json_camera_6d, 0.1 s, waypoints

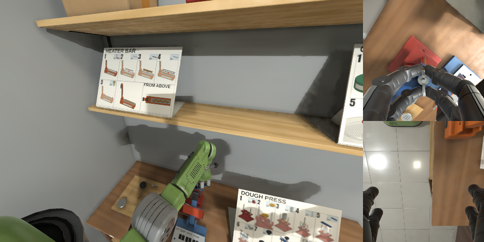R 610 596 225, 0 87 49, 29 -47 83, 126, tips 18 -74 147, 18 74 147, -18 74 147, -18 -74 147. L 107 350 668, 0 87 49, 34 46 -82, 0, tips 18 6 146, 18 -8 147, -18 -6 146, -18 8 146. Base. Camera 864, 0 -87 -49
{"right": {"position": [0.610, 0.596, 0.225], "rotation": [-0.958, -0.141, 0.250, 0.287, -0.471, 0.834], "gripper": 0.126, "thumb": [0.018, -0.074, 0.147], "index": [0.018, 0.074, 0.147], "middle": [-0.018, 0.074, 0.147], "ring": [-0.018, -0.074, 0.147]}, "left": {"position": [0.107, 0.350, 0.668], "rotation": [0.940, -0.170, 0.297, 0.342, 0.464, -0.817], "gripper": 0.000, "thumb": [0.018, 0.006, 0.146], "index": [0.018, -0.008, 0.147], "middle": [-0.018, -0.006, 0.146], "ring": [-0.018, 0.008, 0.146]}, "base": [0.000, 0.000, 0.000]}

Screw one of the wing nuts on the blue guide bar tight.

{"right": {"position": [0.610, 0.596, 0.226], "rotation": [-0.958, -0.140, 0.250, 0.287, -0.469, 0.836], "gripper": 0.126, "thumb": [0.018, -0.074, 0.147], "index": [0.018, 0.074, 0.147], "middle": [-0.018, 0.074, 0.147], "ring": [-0.018, -0.074, 0.147]}, "left": {"position": [0.108, 0.348, 0.667], "rotation": [0.933, -0.179, 0.312, 0.359, 0.460, -0.812], "gripper": 0.000, "thumb": [0.018, 0.002, 0.144], "index": [0.018, -0.001, 0.144], "middle": [-0.018, 0.000, 0.144], "ring": [-0.018, 0.001, 0.144]}, "base": [0.000, 0.000, 0.000]}
